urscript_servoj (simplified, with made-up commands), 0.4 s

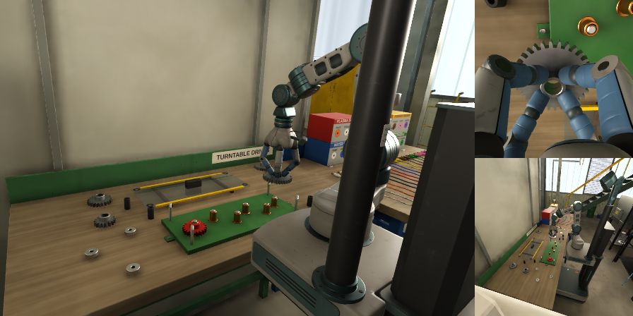R joints 74 -84 1 127 0 51 -33, 393 -109 109, 1 0 -100, 73 68 1, 23, tips 0 -22 155, 21 0 155, 0 20 155, -22 0 155. Torso joints 585. Base. Camera -291 566 443, 77 -56 -30, -57 -82 6
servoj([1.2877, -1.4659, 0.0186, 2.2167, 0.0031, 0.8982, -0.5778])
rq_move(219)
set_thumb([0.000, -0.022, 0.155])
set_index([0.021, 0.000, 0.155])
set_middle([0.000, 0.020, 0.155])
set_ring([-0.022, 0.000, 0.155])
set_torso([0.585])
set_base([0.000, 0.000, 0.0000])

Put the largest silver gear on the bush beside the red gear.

servoj([1.0813, -1.6248, -0.0069, 2.2394, 0.0007, 0.9095, -0.2018])
rq_move(243)
set_thumb([0.000, -0.004, 0.145])
set_index([-0.008, 0.000, 0.136])
set_middle([0.000, -0.008, 0.136])
set_ring([0.007, 0.000, 0.137])
